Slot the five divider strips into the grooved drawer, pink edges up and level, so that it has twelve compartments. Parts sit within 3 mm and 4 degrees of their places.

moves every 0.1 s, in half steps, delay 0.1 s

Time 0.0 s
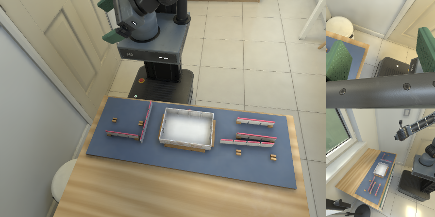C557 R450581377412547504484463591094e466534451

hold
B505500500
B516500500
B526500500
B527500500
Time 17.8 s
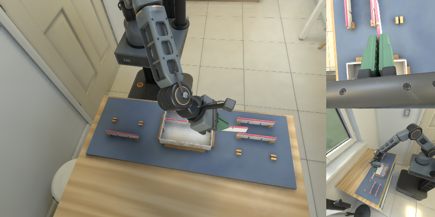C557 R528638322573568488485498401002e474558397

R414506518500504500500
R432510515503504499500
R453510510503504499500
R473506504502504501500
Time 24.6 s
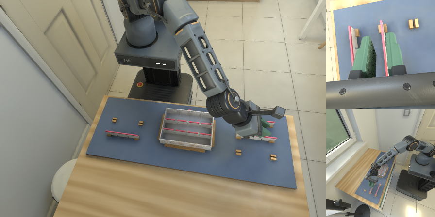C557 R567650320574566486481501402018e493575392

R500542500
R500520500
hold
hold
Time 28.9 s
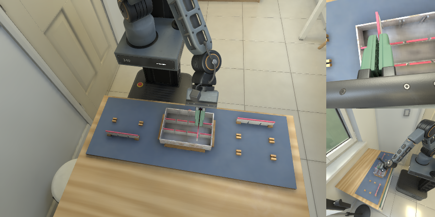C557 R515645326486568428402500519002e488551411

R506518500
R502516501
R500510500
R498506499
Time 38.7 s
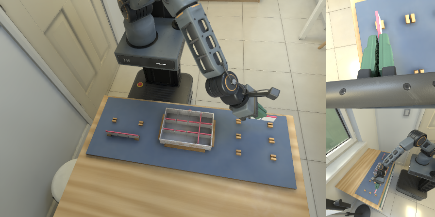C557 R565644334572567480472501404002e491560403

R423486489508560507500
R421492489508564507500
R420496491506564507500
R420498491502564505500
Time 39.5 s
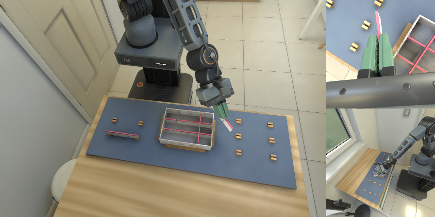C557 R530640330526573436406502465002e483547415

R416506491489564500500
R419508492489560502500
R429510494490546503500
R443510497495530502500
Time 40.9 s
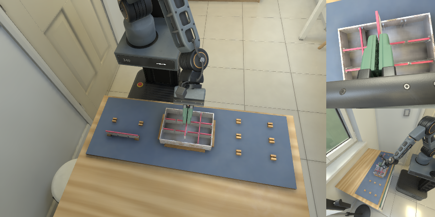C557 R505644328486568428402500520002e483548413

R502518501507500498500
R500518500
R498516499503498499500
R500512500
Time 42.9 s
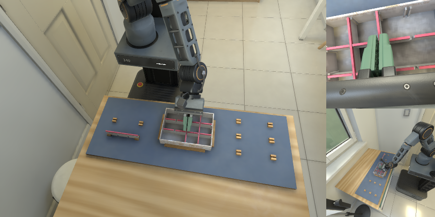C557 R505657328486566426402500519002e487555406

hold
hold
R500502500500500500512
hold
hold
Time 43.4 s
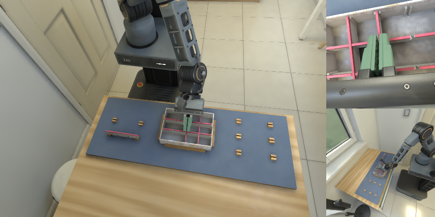C557 R505657328486566427402500519003e487555406

hold
hold
hold
R500496500
R499480502
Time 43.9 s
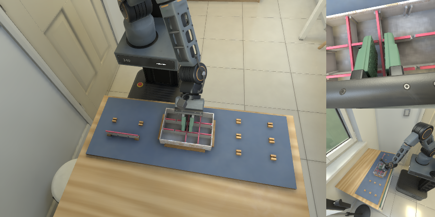C557 R505657328486566427402500519014e487555406

R496458500500500500507
R479436498503492499500
R460426497507482498515
R441438498515464499500
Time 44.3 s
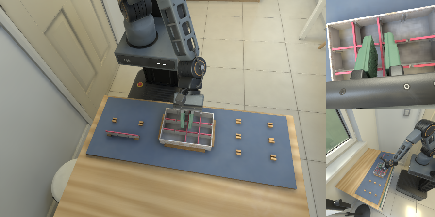C557 R502647328489567427401500515016e480547413

R430460499521448502517
R423476500520440503500
R420482501516436502503
R422486502513436499500
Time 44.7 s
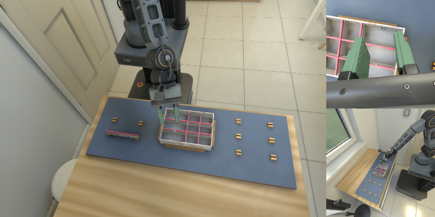C557 R487639328515577438403499476040e465541418

R423488500510434497500
R424494503506434496500
R426494503501434492500
R428494502497434490500
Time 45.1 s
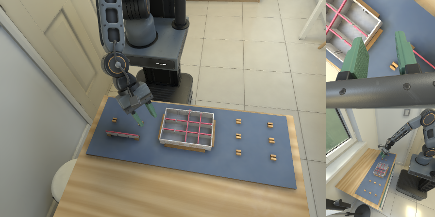C557 R470636328544579457426504433040e454544414

R430496503494436489500
R432496504491438486500
R435496503489442485500
R439498502491458490500
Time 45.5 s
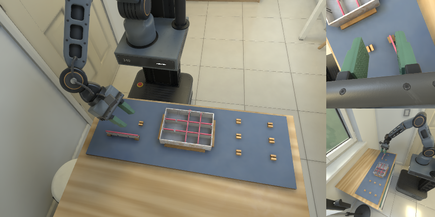C557 R455635329566572479466504406040e442552404

R446500501494476493500
R464500499495490496500
R479500498
R494498500500502500500
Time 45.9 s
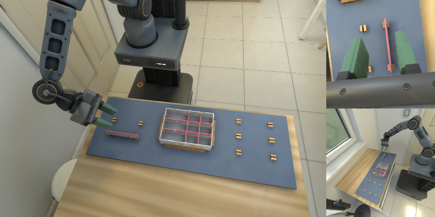C557 R445635329572568487482500402040e437556401

R498500499
hold
hold
R510510497500500500478
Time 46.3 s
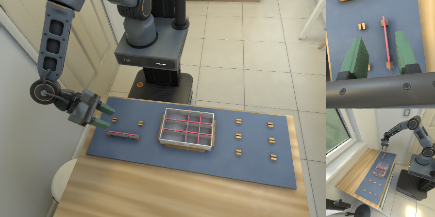C557 R444635328572568486481500402040e437556401

R519524495
R526546493
R529562492
R520574493
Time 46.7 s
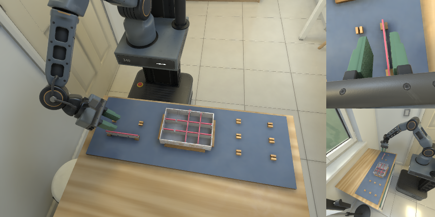C557 R449644327572568487481500402018e438560397

R510574495
R503560499
R500540500
R500520500
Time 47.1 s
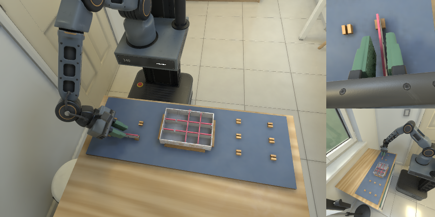C557 R451657326572568487481500402018e437566392

hold
hold
R500498500500500500482
hold
R500500500
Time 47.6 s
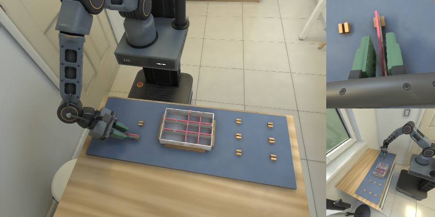C557 R451658326572568487481500402017e437567392

hold
hold
hold
hold
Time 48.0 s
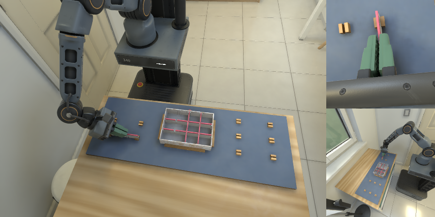C557 R451658326572568487481500402002e437567392

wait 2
R500480500
R502458501499502502500
R515436501500508504500
R531428503502516505500
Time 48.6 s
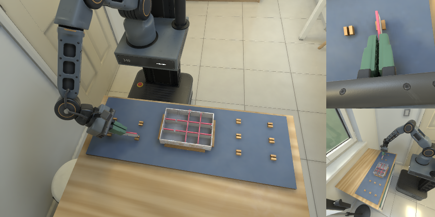C557 R451652327571569485480500402002e438564394

R542446503506534511500
R546472503511552515500
R549488502512560513500
R549492502508562512500
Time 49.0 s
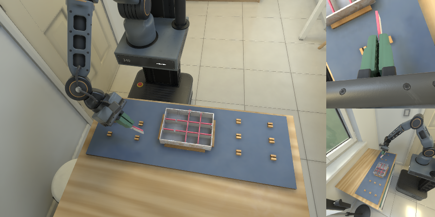C557 R462642327556577468447503416002e449549406

R548494504506564511500
R550496504503566510500
R552498505500566506500
R552500505496564505500
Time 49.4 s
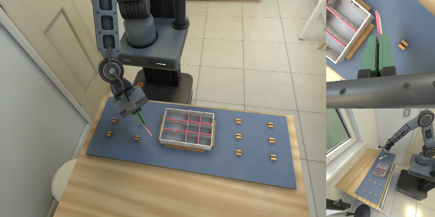C557 R473641328529581449413501451002e459542415

R554500504490564503500
R554502504487564501500
R554502504484562498500
R552502503480556497500
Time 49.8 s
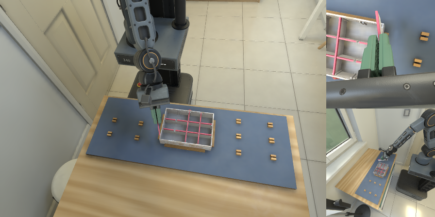C557 R484641329501576435400498497002e469542418

R550504504479542498500
R545506505484526498500
R531506503492512499500
R517504500
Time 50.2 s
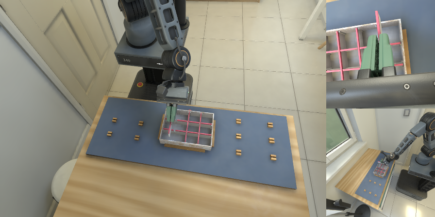C557 R494643330486568428402500519002e477544416

R506502500
hold
R500500500
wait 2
R500506500503500499500
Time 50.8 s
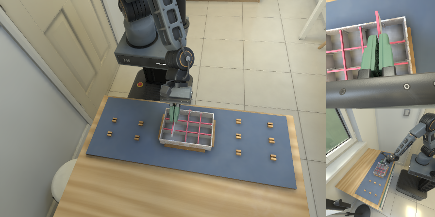C557 R495643330486568428402500519002e477545416

R500512500505500498500
R501516498507500498500
R503518499509500499500
R502518501
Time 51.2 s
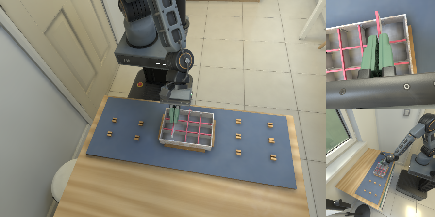C557 R495645330487570430402500519002e478545414

R499516502
R497510501
R498508499
R500504496
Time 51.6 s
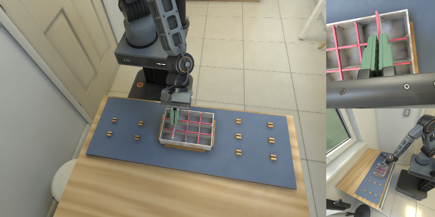C557 R495648330487572432402500519002e478547413

R498502493
R500502496497500501500
R500502500493500502500
R501504503491500501500
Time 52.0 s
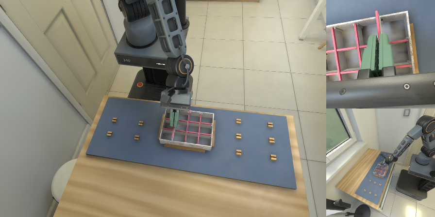C557 R495649329486571431402500519002e479548411

R501506503493500502500
R499510502496500500500
R499512502
R499516502
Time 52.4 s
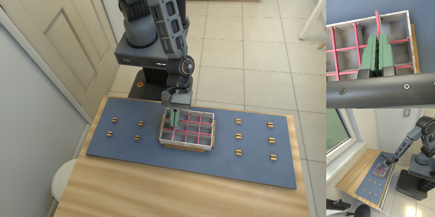C557 R495651330486568428402500519002e480549410

R502520501
R500520500
R500522500
R500518500
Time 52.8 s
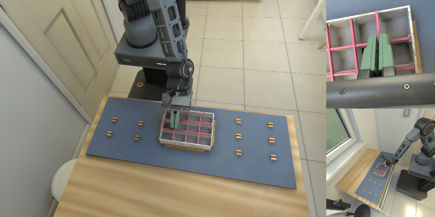C557 R495655330486568428402500519002e481551408

R500512500
hold
hold
R500504500502500501512
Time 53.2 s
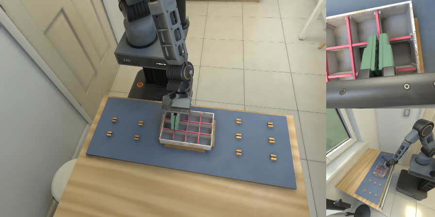C557 R495657330486567428402500519002e482552407

hold
hold
hold
hold
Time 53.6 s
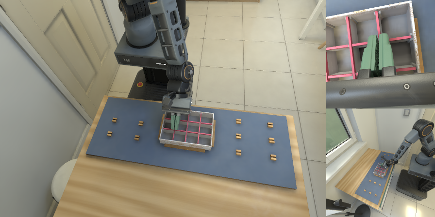C557 R495657330486568428402500519008e482552407

R498502499
R498496499
R500480500
R500460500500500500540
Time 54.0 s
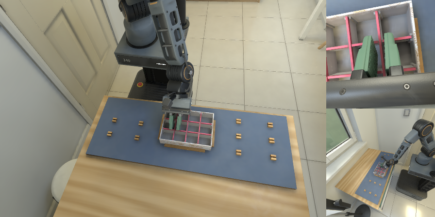C557 R495656330486568428402500519014e481551408

R504432501497500501540
R508412501497502501540
R518404503499502502540
R529408503501502503540
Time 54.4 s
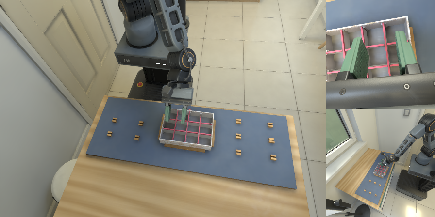C557 R497638330485567427402499520050e477543418

R531430503502500501540
R526454504503498499500
R516474502501498498500
R509484499
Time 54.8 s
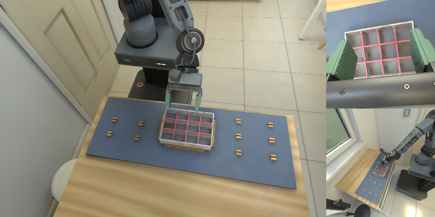C557 R503627331485568428402500519086e476540424

R503492499
hold
hold
hold
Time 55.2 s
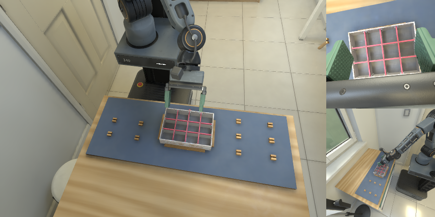C557 R503626331485568428402500519090e476540424

hold
hold
hold
hold
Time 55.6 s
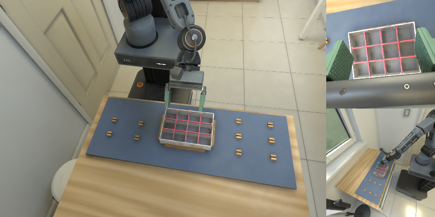C557 R503626331485568428402500519090e476540424

hold
hold
hold
hold
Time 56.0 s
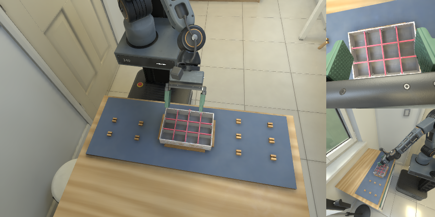C557 R503626331485568428402500519090e476540424

done
